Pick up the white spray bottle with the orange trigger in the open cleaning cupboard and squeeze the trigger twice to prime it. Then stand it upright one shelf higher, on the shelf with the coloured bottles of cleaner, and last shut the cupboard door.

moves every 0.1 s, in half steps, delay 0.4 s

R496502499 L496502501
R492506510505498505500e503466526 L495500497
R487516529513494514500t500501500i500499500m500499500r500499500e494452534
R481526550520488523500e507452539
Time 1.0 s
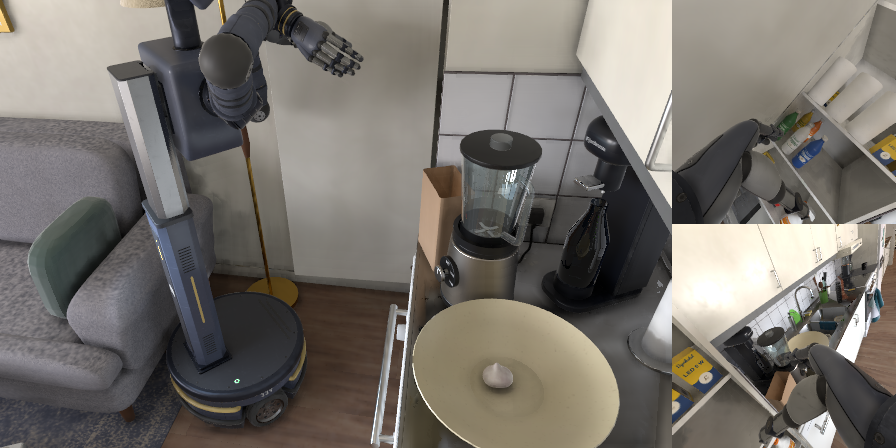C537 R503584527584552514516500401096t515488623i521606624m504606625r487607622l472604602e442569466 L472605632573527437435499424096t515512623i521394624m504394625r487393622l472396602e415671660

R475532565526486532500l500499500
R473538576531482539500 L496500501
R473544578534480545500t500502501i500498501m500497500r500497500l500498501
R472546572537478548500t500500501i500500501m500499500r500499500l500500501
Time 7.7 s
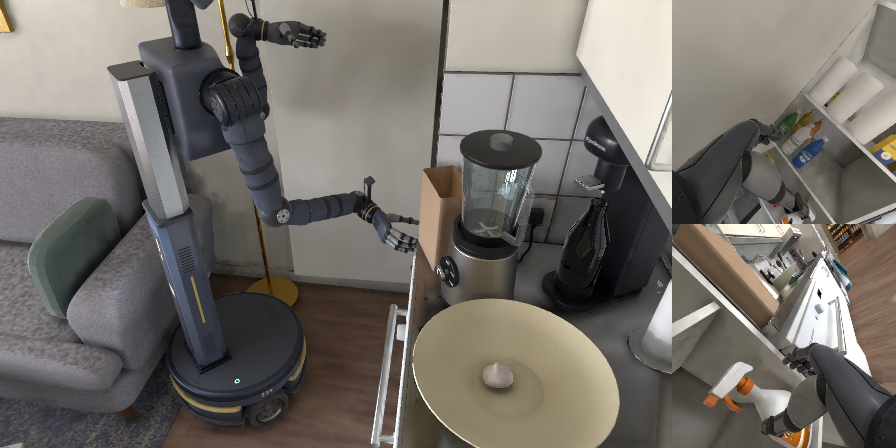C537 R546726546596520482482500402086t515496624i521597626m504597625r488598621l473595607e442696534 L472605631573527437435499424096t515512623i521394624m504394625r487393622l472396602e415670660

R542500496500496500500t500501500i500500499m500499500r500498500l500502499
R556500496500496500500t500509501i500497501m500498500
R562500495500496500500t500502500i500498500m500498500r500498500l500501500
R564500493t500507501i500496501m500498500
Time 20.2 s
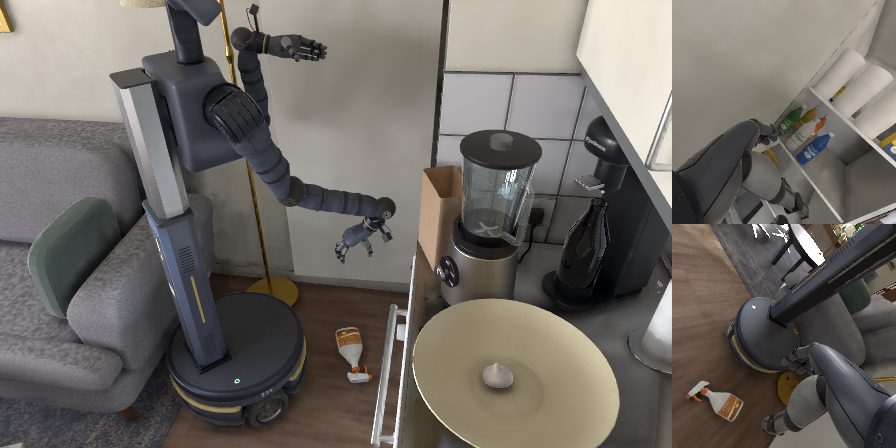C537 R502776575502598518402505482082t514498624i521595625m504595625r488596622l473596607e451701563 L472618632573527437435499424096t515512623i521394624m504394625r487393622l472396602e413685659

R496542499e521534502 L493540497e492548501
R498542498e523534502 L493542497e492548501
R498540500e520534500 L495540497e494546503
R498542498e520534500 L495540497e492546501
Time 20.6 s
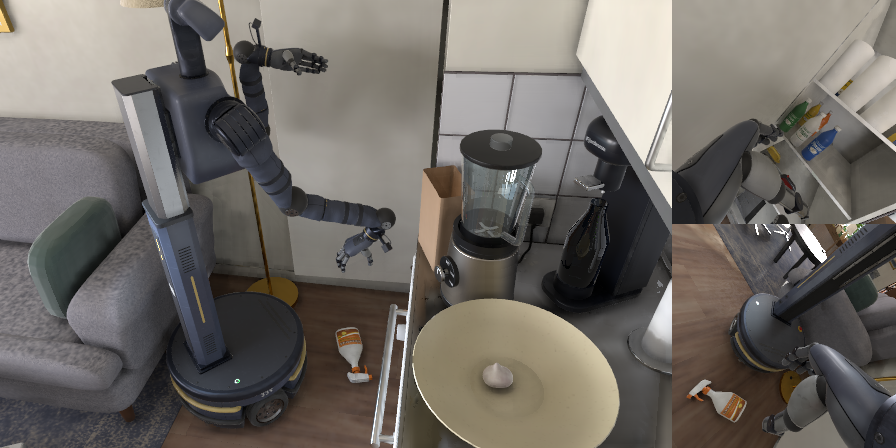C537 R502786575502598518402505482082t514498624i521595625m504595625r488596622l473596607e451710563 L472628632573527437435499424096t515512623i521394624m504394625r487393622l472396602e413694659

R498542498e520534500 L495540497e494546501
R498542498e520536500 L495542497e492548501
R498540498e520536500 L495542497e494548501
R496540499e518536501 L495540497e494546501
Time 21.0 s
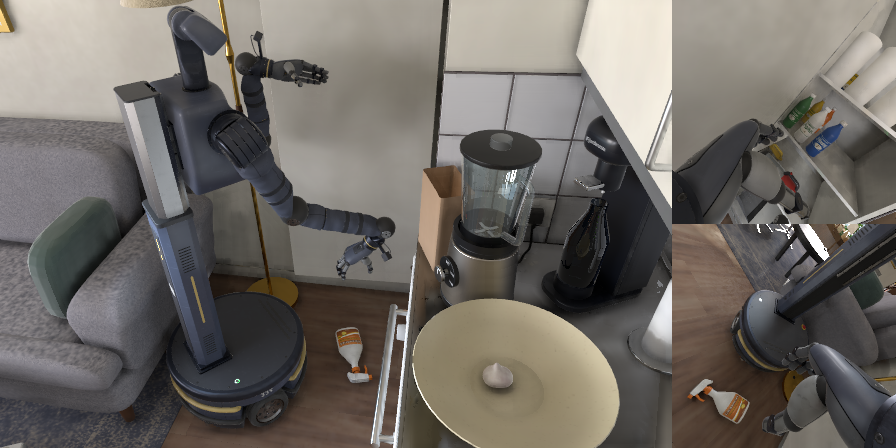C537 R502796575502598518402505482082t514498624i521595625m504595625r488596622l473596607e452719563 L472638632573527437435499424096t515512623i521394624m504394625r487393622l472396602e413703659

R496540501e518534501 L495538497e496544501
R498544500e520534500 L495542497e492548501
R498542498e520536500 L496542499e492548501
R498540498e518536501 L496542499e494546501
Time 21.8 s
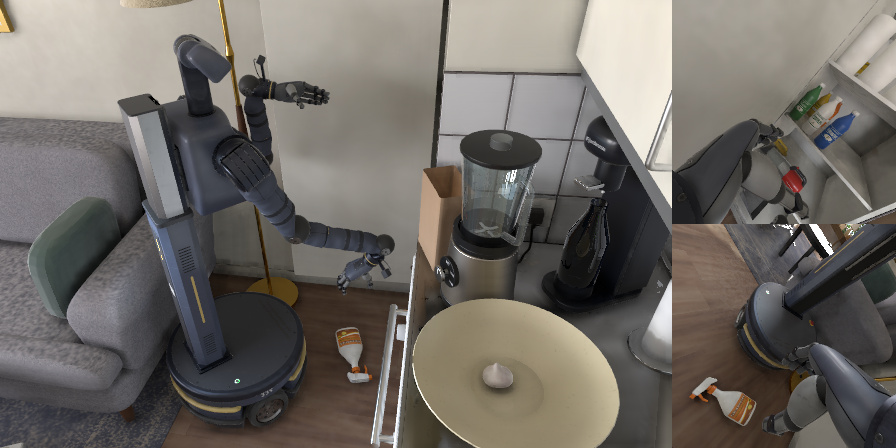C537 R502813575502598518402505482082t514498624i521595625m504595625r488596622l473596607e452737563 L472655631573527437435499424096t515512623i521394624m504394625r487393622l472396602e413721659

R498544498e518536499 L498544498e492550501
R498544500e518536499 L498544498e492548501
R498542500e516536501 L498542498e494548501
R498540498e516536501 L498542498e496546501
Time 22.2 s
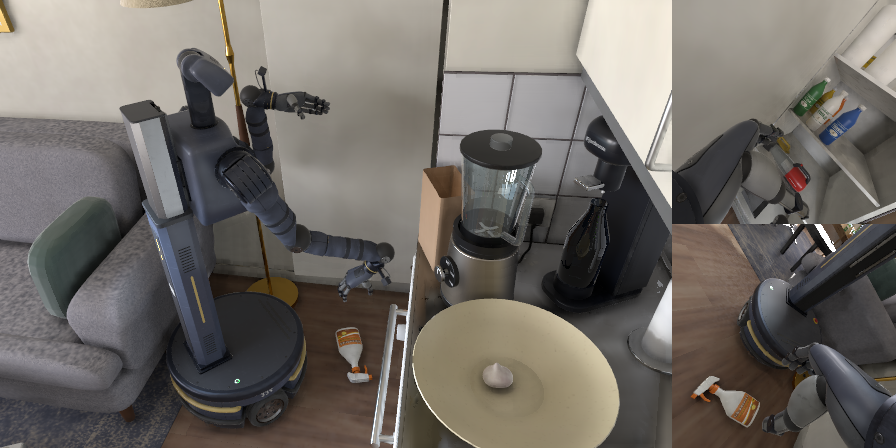C537 R502822575502598518402505482082t514498624i521595625m504595625r488596622l473596607e452746563 L472664631573527437434500424096t515512623i521394624m504394625r487393622l472396602e413730659

R498540498e516536501 L498542498e494546501
R498542498e516536499 L498542498e494546501
R498542500e516536499 L498544498e492548501
R498542500e516536499 L498544498e494548499
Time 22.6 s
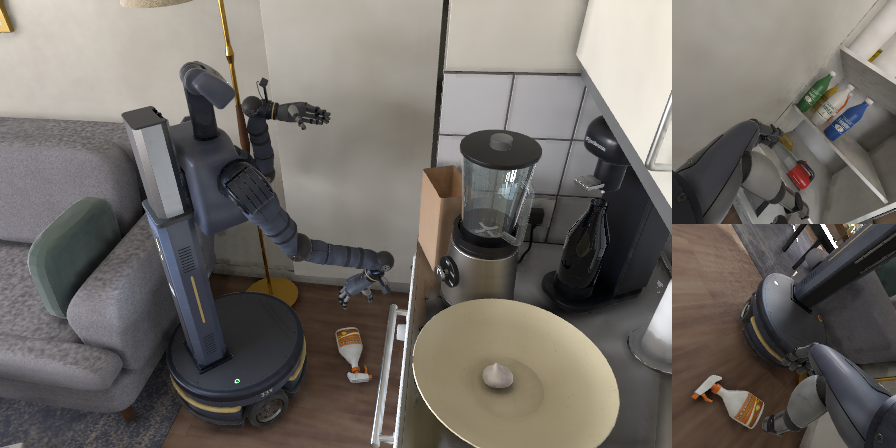C537 R502831575502598518402505482082t514498624i521595625m504595625r488596622l473596607e452755563 L472673631573527437434500424096t515512623i521394624m504394625r487393622l472396602e413740659

R498540498e516536501 L498542500e494546501
R498538498e514536501 L498540500e496544501
R498536500e513538502 L498536498e500540502
R498530500e511536502 L498530498e506534501
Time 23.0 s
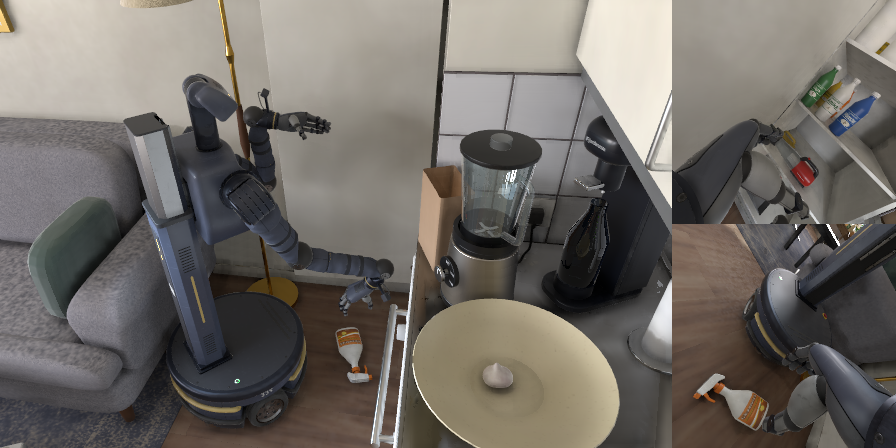C537 R502840575502598518402505482082t514498624i521595625m504595625r488596622l473596607e452764563 L471682631573527437434499424096t515512623i521394624m504394625r487393622l472396602e413749659

R498522498e512526500 L498522498e502528502
R498514498e514512499 L498514498e496520501
R498508498
hold
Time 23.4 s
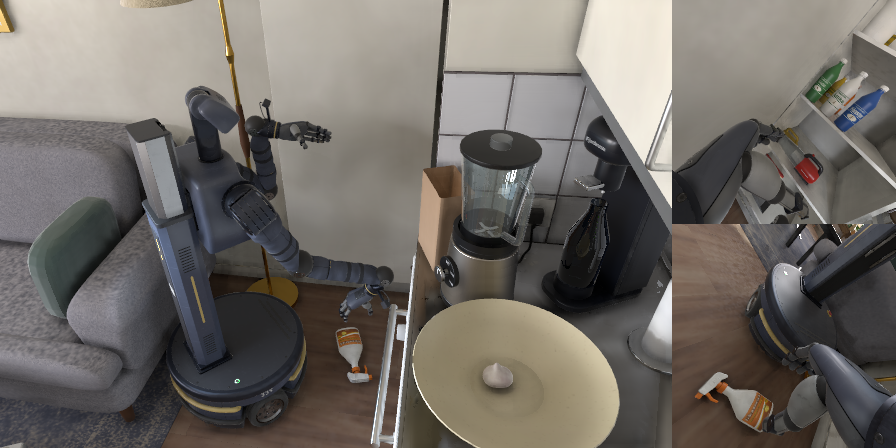C537 R502848575502598518402505482082t514498624i521595625m504595625r488596622l473596607e452773563 L471690631573527437434499424096t515512623i521394624m504394625r487393622l472396602e414756660

L498502498
hold
hold
hold
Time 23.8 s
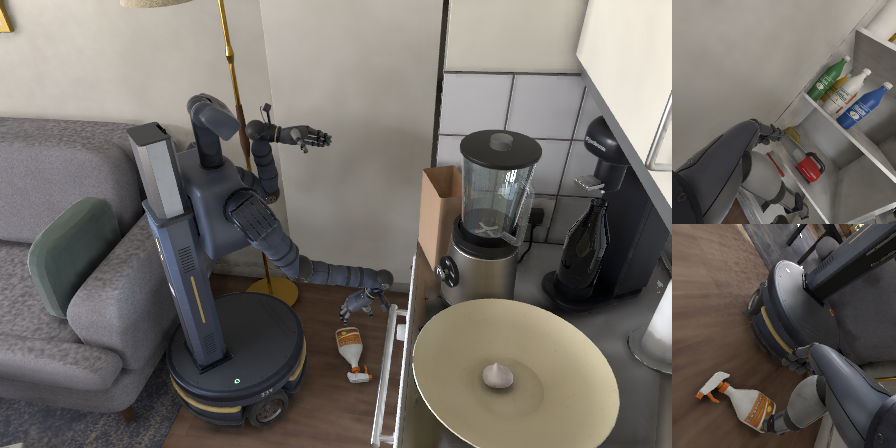C537 R502851575502598518402505482082t514498624i521595625m504595625r488596622l473596607e452775563 L471692631573527437434499424096t515512623i521394624m504394625r487393622l472396602e415758660

R498504498 L498506498
R498512498e514508499 L498514498e492520501
R498522500e514520499 L498522498e494528501
R498532500e514530501 L498532498e496538501
R498540500e516534501 L498540498e492546499
R498550500e518536499 L498550498e486556499
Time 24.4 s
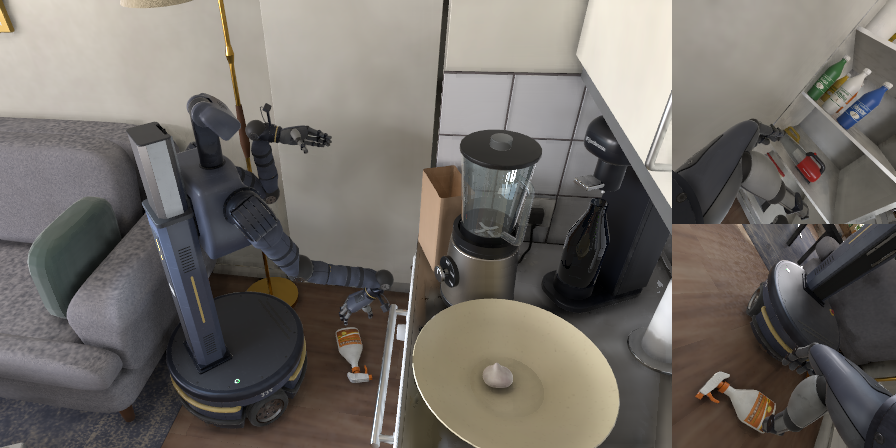C537 R502851575502598518402505482082t514498624i521595625m504595625r488596622l473596607e452776563 L472693631573527437435499424096t515512623i521394624m504394625r487393622l472396602e414759660

R500554498e520536496 L498554500e482558499
R498548498e516538499 L498548500e488554500
R498544500e514538499 L498546498e492550499
R498542500e514538499 L498544498e492548501
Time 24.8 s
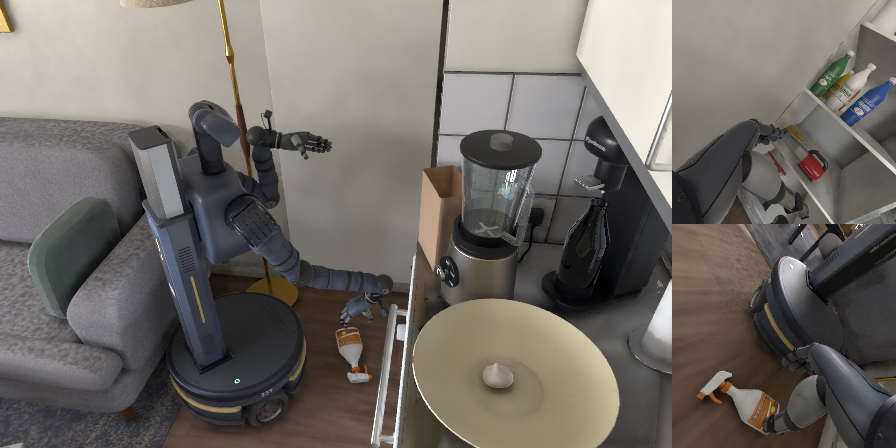C537 R502859575502598518402505482082t514498624i521595625m504595625r488596622l473596607e452784563 L471701631573527437435499424096t515512623i521394624m504394625r487393622l472396602e414768660

R500540498e514538499 L498542498e494546501
R498540500e512538500 L498540498e496546501
R498544500e514538499 L498544498e494548499
R498542500e512538500 L498542498e494548501
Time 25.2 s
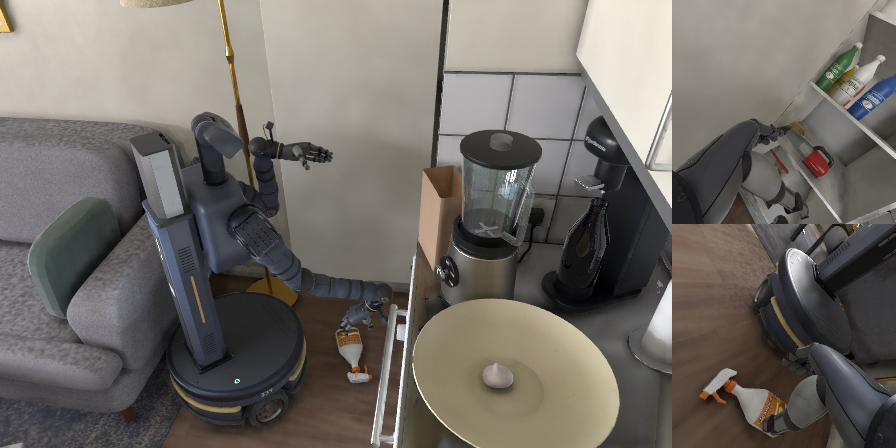C537 R502869575502598518402505482082t514498624i521595625m504595625r488596622l473596607e453793563 L472711631573527437434499424096t515512623i521394624m504394625r487393622l472396602e413778659

R500542498e512538500 L498544498e492548501
R498542498e512538500 L498542498e496546501
R498542500e512538500 L498542498e494548499
R498542500e512538500 L498542498e492548499
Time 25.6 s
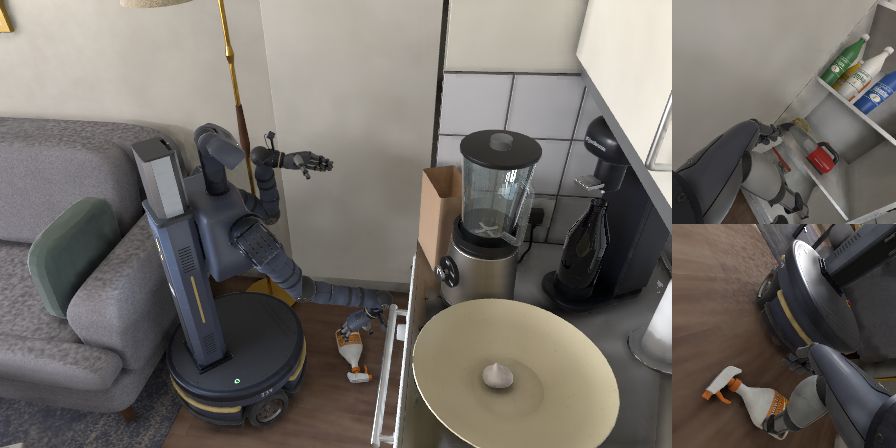C537 R502878575502598518402505482082t514498624i521595625m504595625r488596622l473596607e453802563 L472720631573527437435499424096t515512623i521394624m504394625r487393622l472396602e413787659

R498540500e512538500 L498542498e494546501
R498540498e510538498 L498542500e496546501
R498540498e510538498 L498540500e496546501
R498544500e512538500 L498542498e494548499
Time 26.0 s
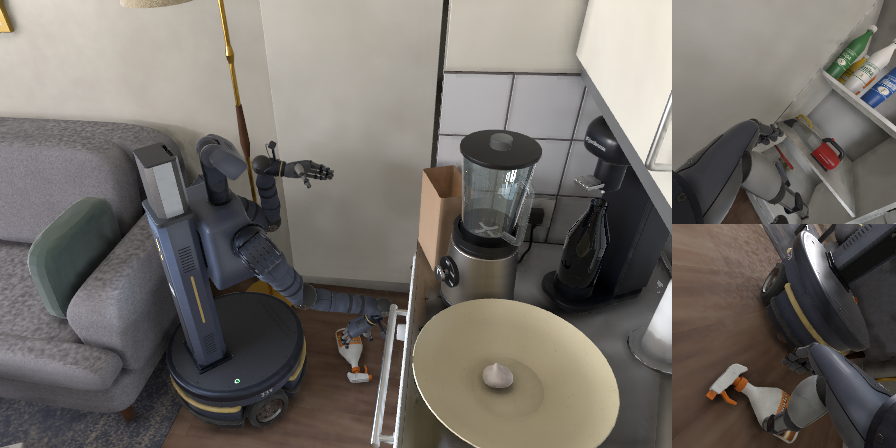C537 R502888575502598518402505482082t514498624i521595625m504595625r488596622l473596607e453811563 L472730631573527437434499424096t515512623i521394624m504394625r487393622l472396602e413796659

R500544500e512538500 L498542498e494548501
R500542500e512540498 L498544498e494548501
R500542498e510540498 L498544498e494548501
R498542498e508540501 L498542498e496546501
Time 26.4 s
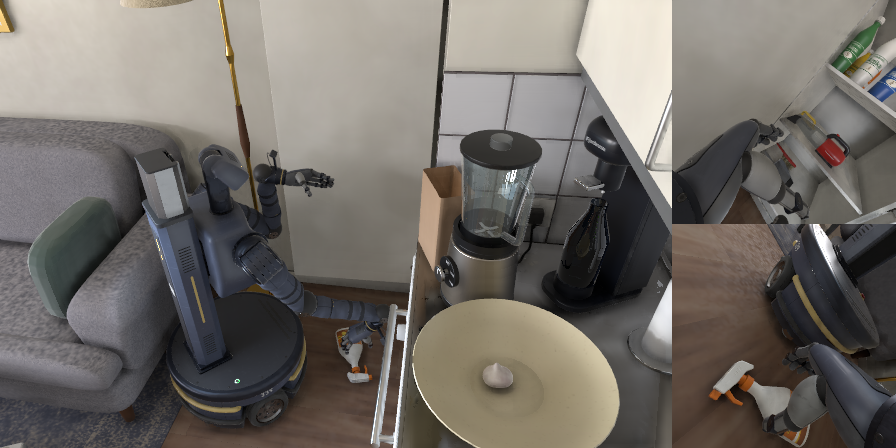C537 R502896575502598518402505482082t514498624i521595625m504595625r488596622l473596607e453820563 L472738631573527437434499424096t515512623i521394624m504394625r487393622l472396602e413805659

R498536500e506540501 L498536500e502540500
R498526500e504536501 L498526500e506532501
R498516500e506522501 L498516498e502522502
hold
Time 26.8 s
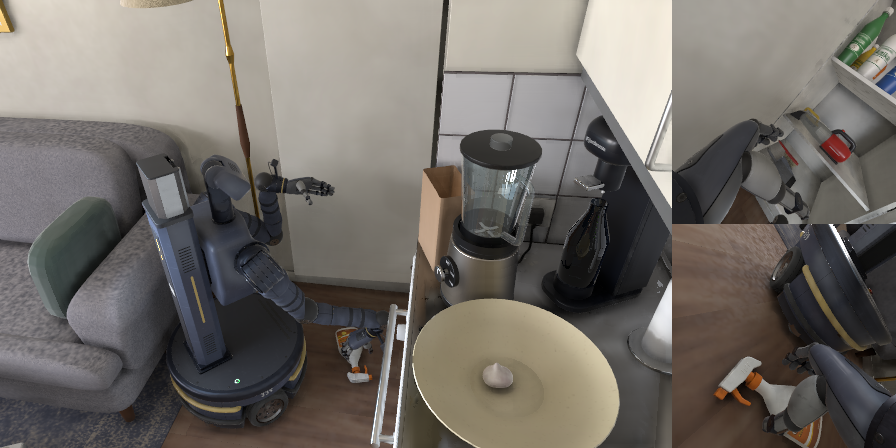C537 R502905575502598518402505482082t514498624i521595625m504595625r488596622l473596607e453829563 L471747631573527437435499424096t515512623i521394624m504394625r487393622l472396602e413814660

R500502498 L498502498
hold
hold
hold
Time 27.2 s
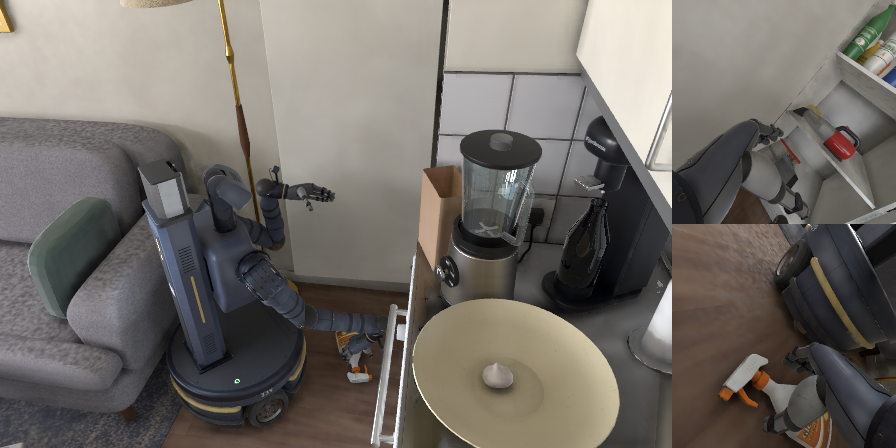C537 R502910575502598518402505482082t514498624i521595625m504595625r488596622l473596607e452835564 L471752631573527437435499424096t515512623i521394624m504394625r487393622l472396602e415817660

R500518500t501501500i500499500m500499500r500499500
R500534500l500499500
R500544500500502500500t500507500i499497500m500498500
R500544500t500501500i500499500r500498500l500499500
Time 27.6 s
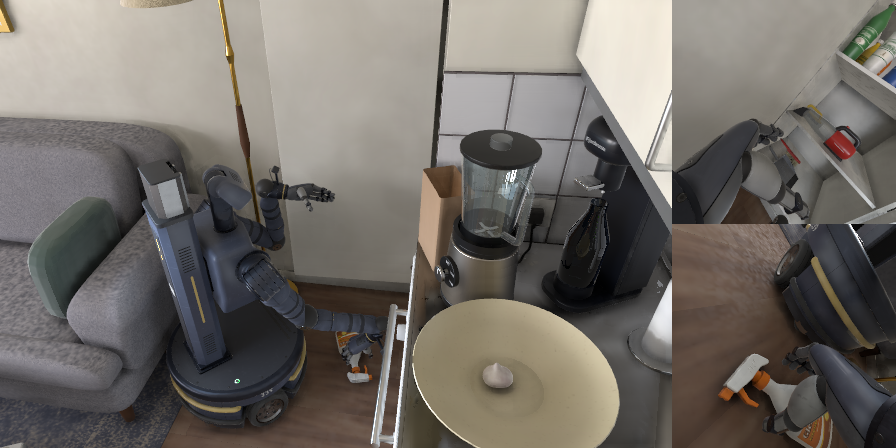C537 R502910575502598518402505482082t514498624i521595625m504595625r488596622l473596607e452834563 L471752631573527437434499424096t515512623i521394624m504394625r487393622l472396602e415817660

R498540498t500506500i500496500m500497500
R498532498500500498500t500499500i500499500m500499500l500497502
R498524498t500499500m500499500
R500516500i500501500l500498501
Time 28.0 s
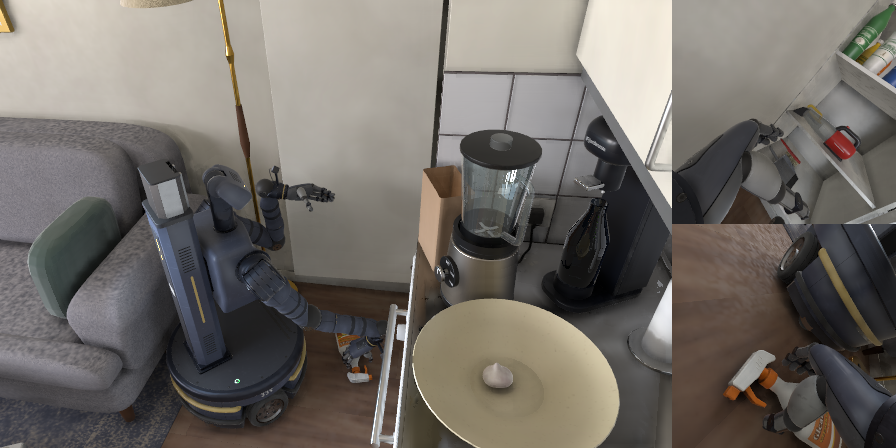C537 R502919575502598518402505482076t515503625i521593625m504594625r488595622l473595607e457833562 L471752631573527437435499424096t515512623i521394624m504394625r487393622l472396602e415817660

Rl500501500
R498502498
hold
hold
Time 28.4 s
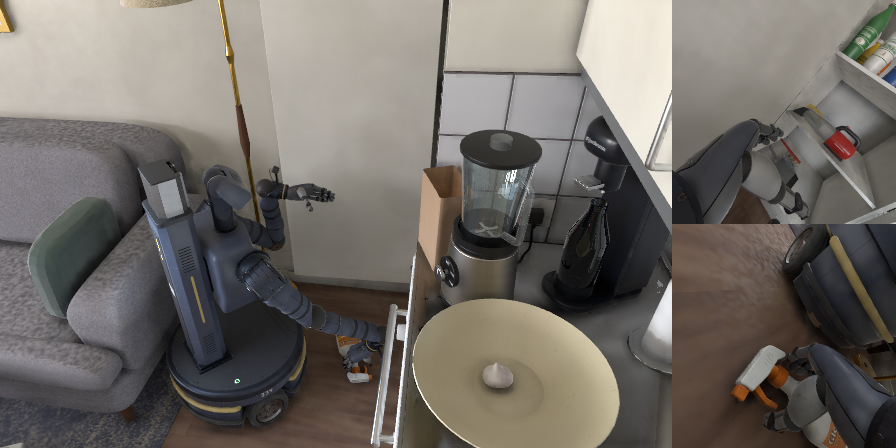C537 R502924575502598518402505482075t515502625i521592625m504592625r488593622l473592608e461832560 L471752631573527437435499424096t515512623i521394624m504394625r487393622l472396602e415817660

Rt500503500i500496500m500496500r500497500l500496501
Rt500511500i500488500m500488500r500489500l500489501
Rt500511500i500488500m500488500l499494501
Rt500500499i500500499m499500500l499497500
Rt500501500i500501500m500503500
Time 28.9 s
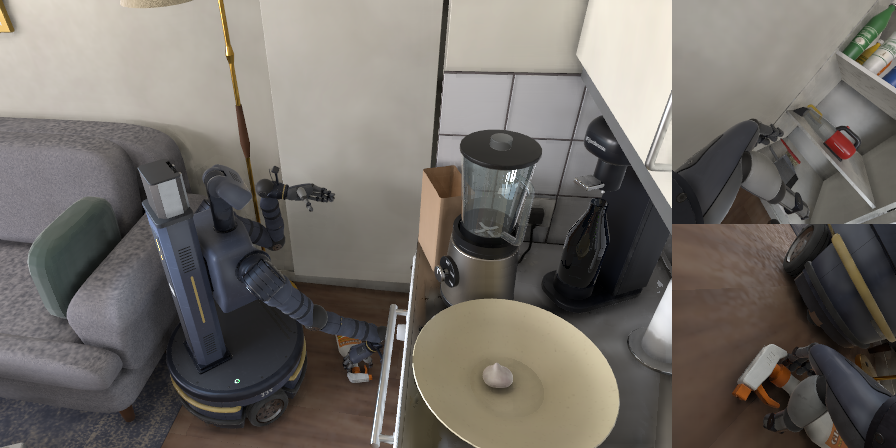C537 R502925575502598518402505482074t515502625i521591625m504592625r488593622l473592608e461832560 L471752631573527437435499424096t515512623i521394624m504394625r487393622l472396602e415817660

Rt501507500i500499500m500502500l500499500
Rt501513500i500492500m500495500r500497500l500497500
Rr500496500l500496500
Rt500510499i500492500m500495500r500498499l500496500
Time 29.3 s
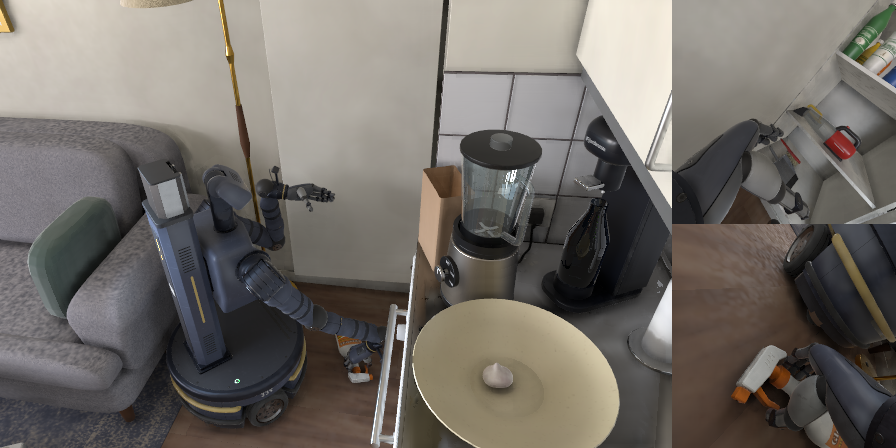C537 R502925575502598518402505482062t515508624i521585625m504585625r488583622l472585610e461832560 L471752631573527437435499424096t515512623i521394624m504394625r487393622l472396602e415817660

Rt500511499i500492500r500498499l500497500
Ri500491500l500497500
Rt501511499m500496499r500498500
Ri499491499r500498500l500498500
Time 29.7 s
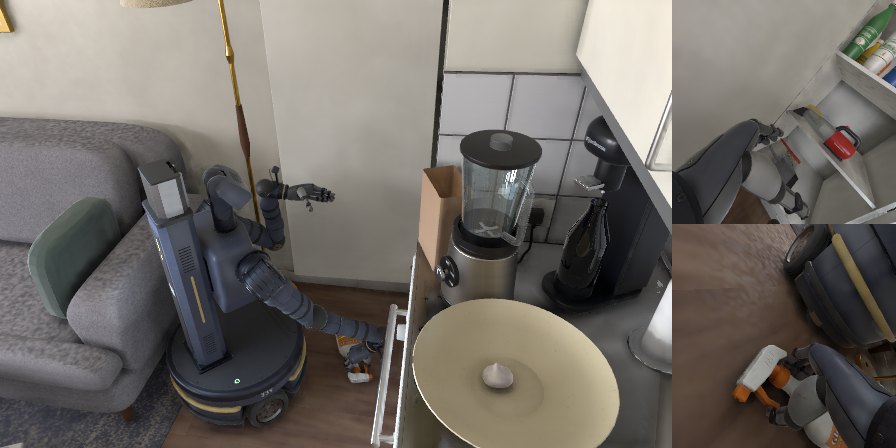C537 R502925575502598518402505482055t515512625i521583625m504582625r488582622l473581610e461832560 L471752631573527437435499424096t515512623i521394624m504394625r487393622l472396602e415817660

R500498500
R502498500
hold
hold
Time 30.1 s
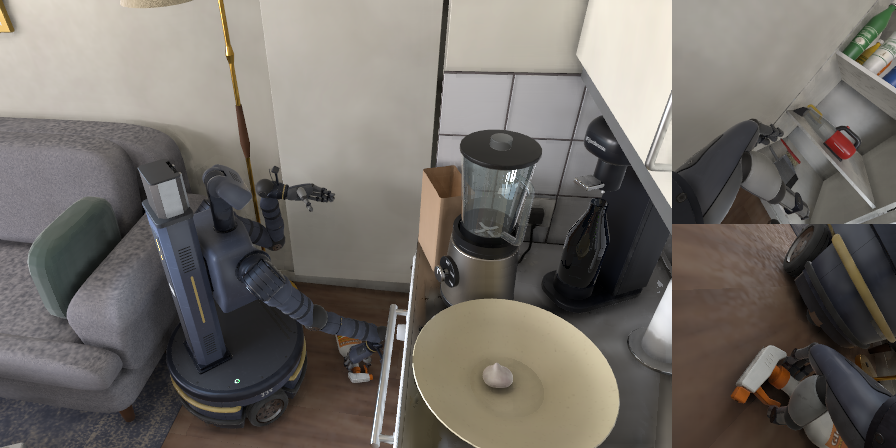C537 R502925575502598518402505482052t514513624i521581626m504580625r488581621l473577610e461832560 L471752631573527437435499424096t515512623i521394624m504394625r487393622l472396602e415817660

Rt503511499r500498500
hold
R498494500498502498500
R498484502491500497500
R500476502489498498500
R506474501489498498500
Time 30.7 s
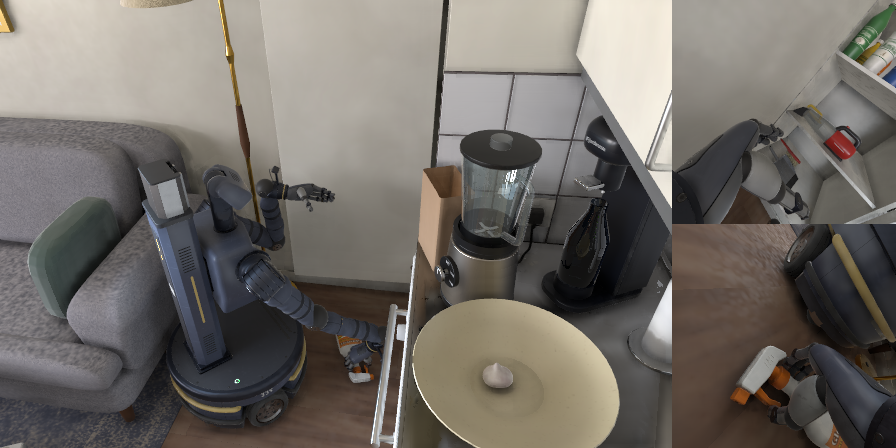C537 R503925575502598517402505482052t514513624i521581625m504580625r488580621l473577610e462832560 L471752631573527437435499424096t515512623i521394624m504394625r487393622l472396602e415817660

R515474495489494496500e515494495
R527472491487488494500e526492489
R535474481487482494500e536488487
R543476480489478494500e542482494
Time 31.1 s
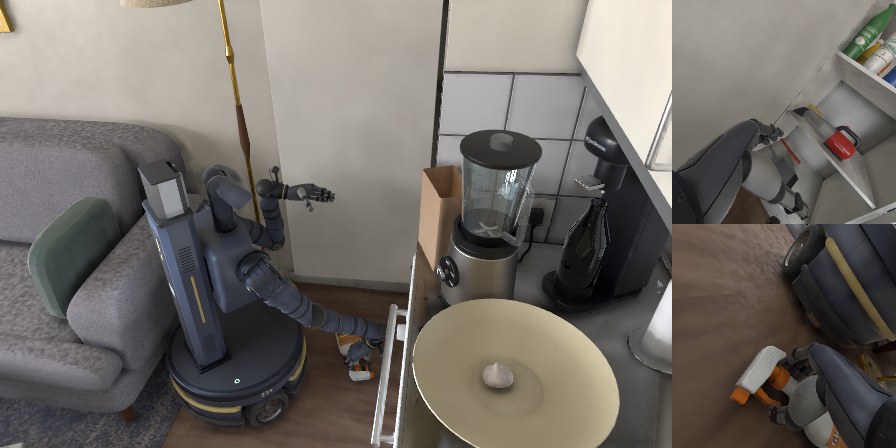C537 R503921576503599511402506481052t514513624i521581625m504580625r488580621l473577610e460832562 L471752631573527437435499424096t515512623i521394624m504394625r487393622l472396602e415817660

R546474475490476492500e539480503
R546472475490476492500e532480508
R544470476488478490500e521486506
R540468474487482486500t502510499i500493499m500498500r500499500e509496503
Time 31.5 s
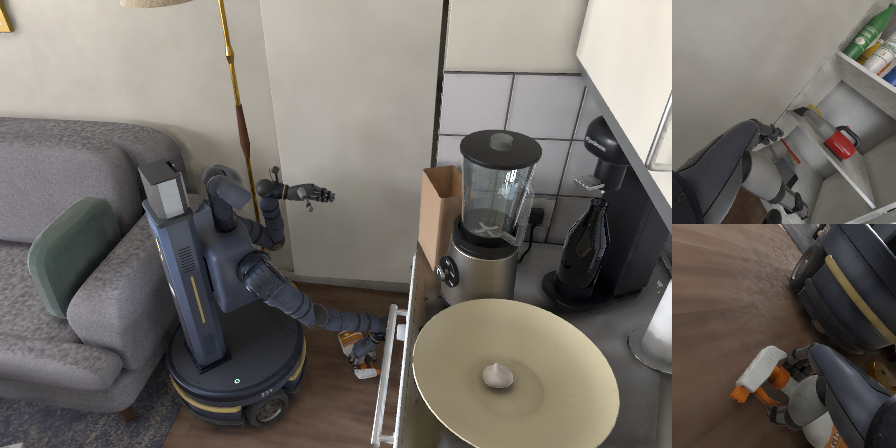C537 R511916572507600503406507468052t515513624i521581625m504580625r488579621l473577610e464831560 L471752631573527437435499424096t515512623i521394624m504394625r487393622l472396602e415817660

R535464471487484482500t502509499e495506493
R531462470486484480500e485514484
R529460468486484478500t501510499
R525458469486486476500
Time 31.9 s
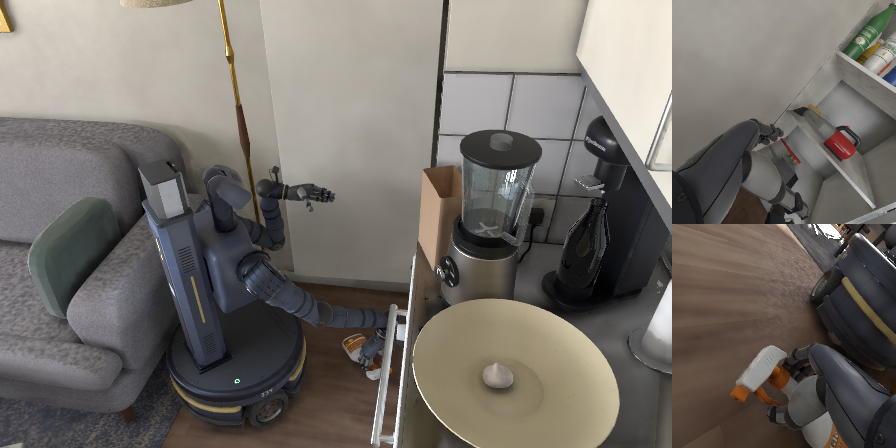C537 R521911567514599496413511453052t515513624i521581625m504580625r488579621l473577610e466829561 L472752631573527437435499424096t515512623i521394624m504394625r487393622l472396602e415817660

R520458476485486474500t500511499r500499500e475518476
R515458481485484472500
R510460486485484472500
R503460493485486474500
